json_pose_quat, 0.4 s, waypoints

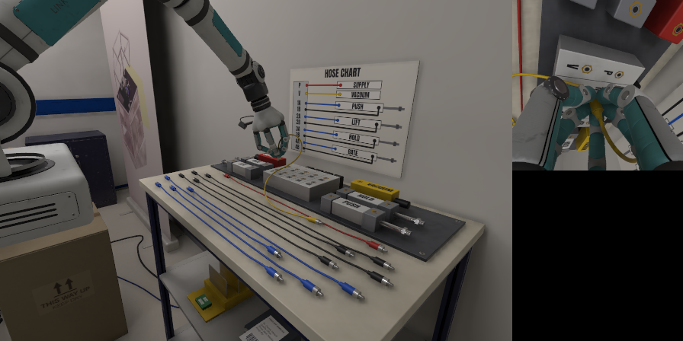R 718 75 115, 31 -20 -93, 77 -52 36, 7, tips 0 -17 144, 11 -4 146, 5 6 144, -6 6 145, -12 -4 145. Base. Camera 130 -552 324, 59 75 -30, 79 -62 -1
{"arm": {"position": [0.718, 0.075, 0.115], "rotation": [0.162, 0.867, 0.462, 0.090], "gripper": 0.007, "thumb": [0.000, -0.017, 0.144], "index": [0.011, -0.004, 0.146], "middle": [0.005, 0.006, 0.144], "ring": [-0.006, 0.006, 0.145], "little": [-0.012, -0.004, 0.145]}, "base": [0.000, 0.000, 0.000]}

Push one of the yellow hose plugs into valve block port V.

{"arm": {"position": [0.716, 0.080, 0.086], "rotation": [0.188, 0.862, 0.458, 0.111], "thumb": [0.000, 0.001, 0.132], "index": [-0.023, 0.004, 0.117], "middle": [-0.009, -0.013, 0.126], "ring": [0.010, -0.015, 0.125], "little": [0.021, 0.004, 0.117]}}
